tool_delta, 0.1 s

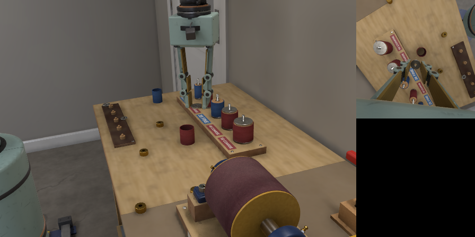R 30 380 981, -1 100 -2, -95 -1 31, 36. Base. Camera 1300, -3 41 91, 100 6 0

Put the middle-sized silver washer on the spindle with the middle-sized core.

R450482492501498500495 B500500500
